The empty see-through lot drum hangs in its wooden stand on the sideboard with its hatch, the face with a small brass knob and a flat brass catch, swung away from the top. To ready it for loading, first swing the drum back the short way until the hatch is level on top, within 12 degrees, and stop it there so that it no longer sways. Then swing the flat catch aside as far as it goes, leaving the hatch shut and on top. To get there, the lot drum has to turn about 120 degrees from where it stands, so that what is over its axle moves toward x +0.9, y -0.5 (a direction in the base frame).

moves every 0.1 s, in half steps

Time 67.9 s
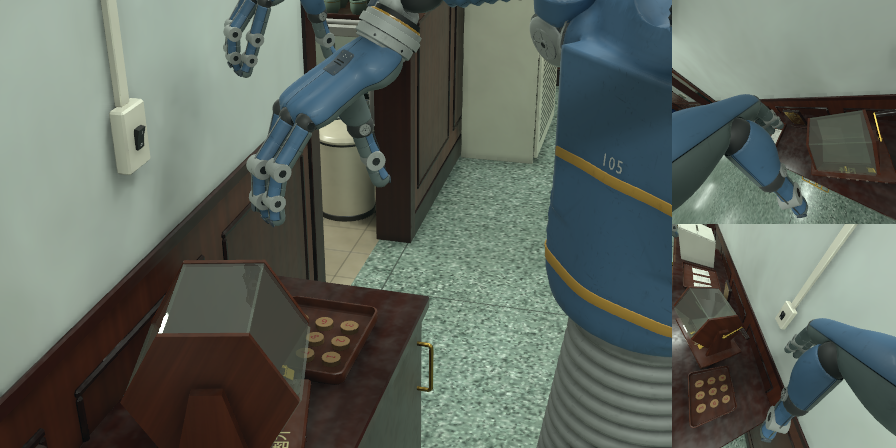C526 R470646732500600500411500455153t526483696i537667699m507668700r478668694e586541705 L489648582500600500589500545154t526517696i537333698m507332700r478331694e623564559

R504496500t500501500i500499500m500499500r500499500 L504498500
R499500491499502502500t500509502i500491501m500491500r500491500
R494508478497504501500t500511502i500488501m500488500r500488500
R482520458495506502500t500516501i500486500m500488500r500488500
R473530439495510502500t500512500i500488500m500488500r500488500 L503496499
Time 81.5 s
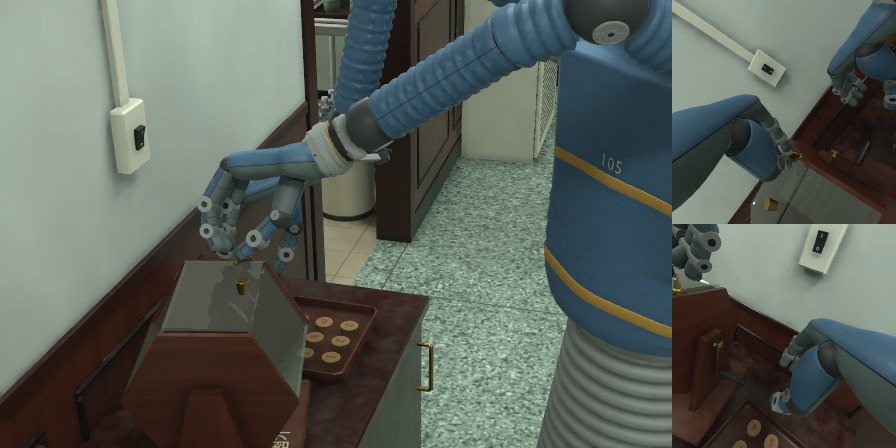C526 R452733687482595475402483505064t527530698i537620700m507620700r478621694e532574707 L451694629458587476584527454009t525442696i536405700m507411697r478409694e587584584

L488494513499514502500t502507502
L494496515499514502500t502506502
L498498516499516502500m500499500
L501498518500514500500
L503496514502512501500t501499500m500499500
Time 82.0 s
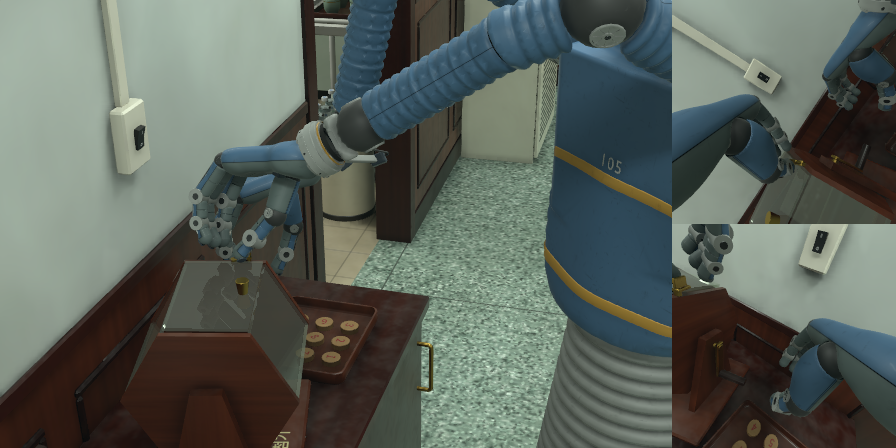C526 R452733687482595475402483505064t527530698i537620700m507620700r478621694e532574708 L448694633455587479579527445020t526451699i537405700m507406699r478405694e587585584

L503496510
Lt501497500
Lt501496499
hold
Lt502495499
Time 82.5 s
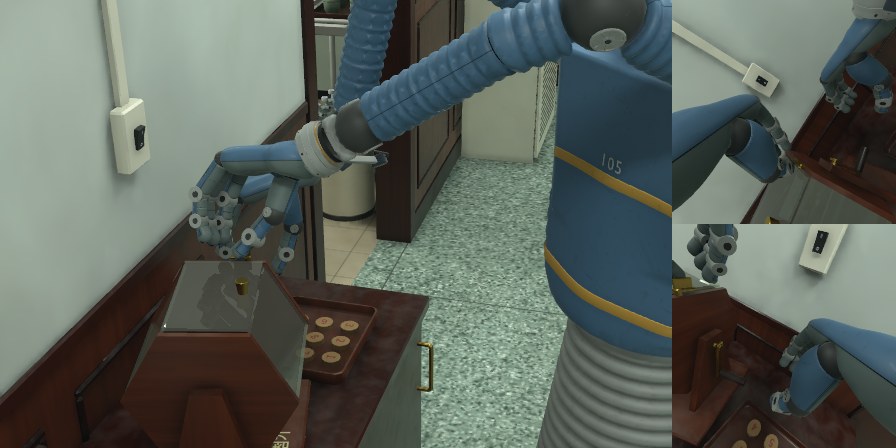C526 R452733687482595475402483505064t527530698i537620700m507620700r478621694e532574708 L448694634455587481577528442020t526451699i537405700m507405699r478405694e586586582

Lt502495499
Lt502494499
L504490500t502505499i500491500m500490501r500490500
L504480495t502516498i500482499m500483500r500488499
L506462491t502527498i500480500m500478500r500481500
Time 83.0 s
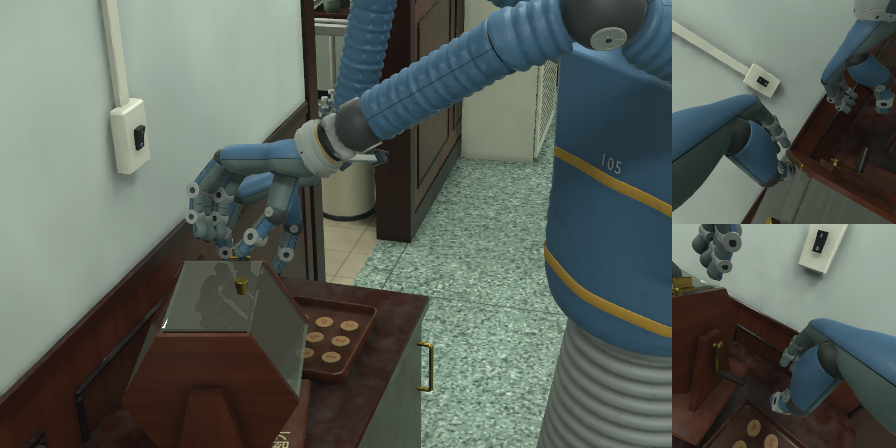C526 R452733687482595475402483505064t527530698i537620700m507620700r478621694e532574708 L448692634455587482577528442041t527460697i537393699m507393699r478395693e587585582

L507444488t501523499i500484500m500484500r500485500
L518424488500494500500t499507500r500488500
L532410491500484500500t499497501r500494500e534420565
L548404500498476499500e544408580
L561408505498472499500e552404592
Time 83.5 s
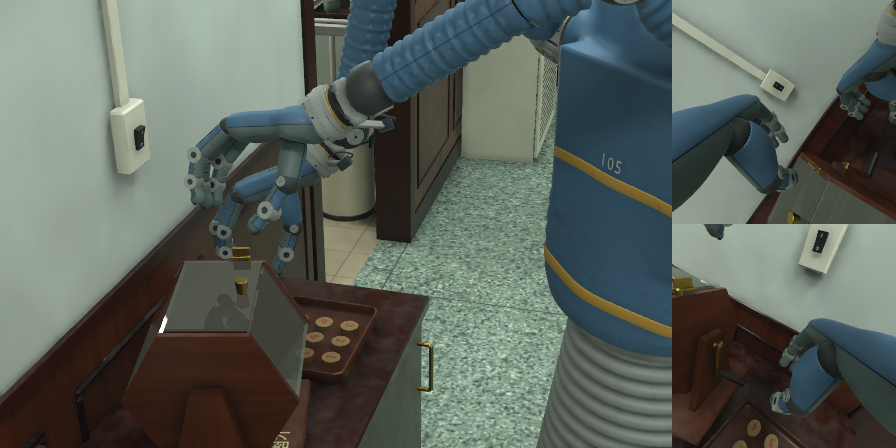C526 R452733687482595475402483505064t527530698i537620700m507620700r478621694e532574708 L453676632456587478581529449065t527471698i537381700m507380700r478380694e594572588

L568420508498472499500e552410596
L569436506499474497500e550422591
L563450504499478497500e543438582
L555464503499482497500e536454572
L542476502497488497500e524470559
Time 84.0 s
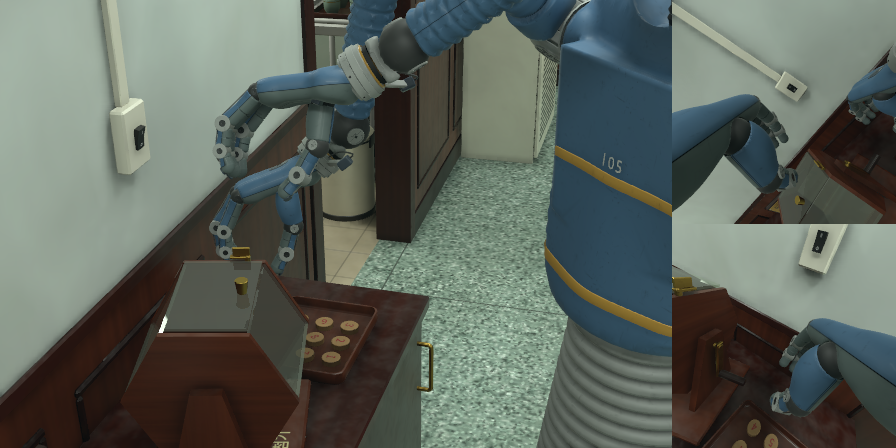C526 R452733687482595475402483505064t527530698i537620700m507620700r478621694e532574708 L465665634459587472588529462064t527471698i537381700m507380700r478380694e606556600

L528486500e508484544
L516494498499496497500e498496532
Le491502522
hold
hold
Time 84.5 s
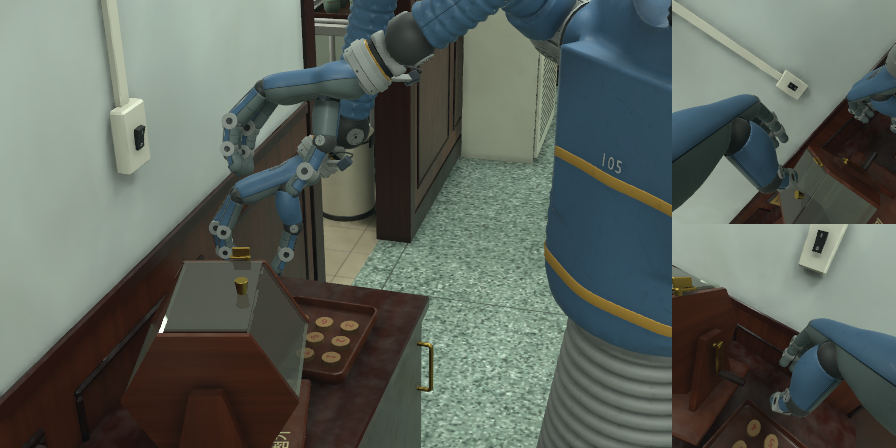C526 R452733687482595475402483505064t527530698i537620700m507620700r478621694e532574707 L467664634461587470589528465064t527471698i537381700m507380700r478380694e608553605

hold
hold
hold
hold
hold
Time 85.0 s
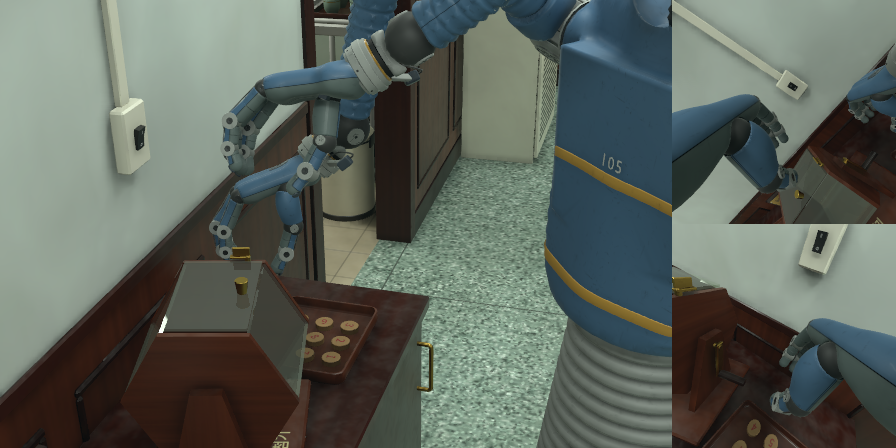C526 R452733687482595475402483505064t527530698i537620700m507620700r478621694e532574707 L467664634461587470589528465064t527471698i537381700m507380700r478380694e608553605

hold
hold
hold
hold
hold
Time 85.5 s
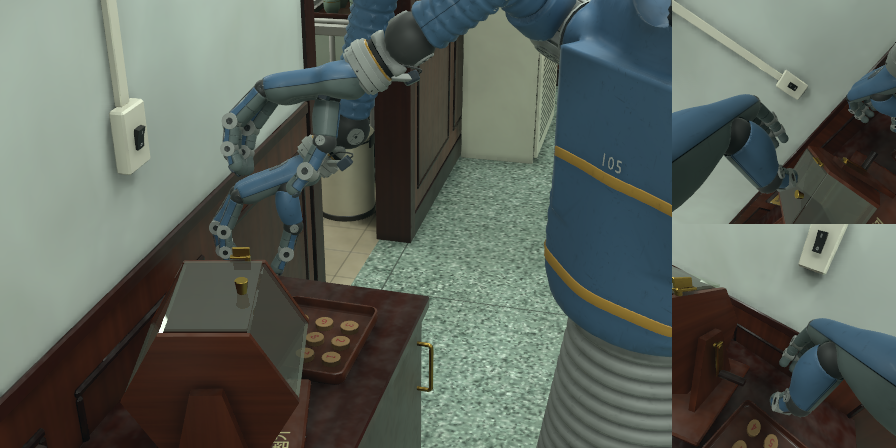C526 R452733687482595475402483505064t527530698i537620700m507620700r478621694e532574707 L467664634461587470589528465064t527471698i537381700m507380700r478380694e608553605

done
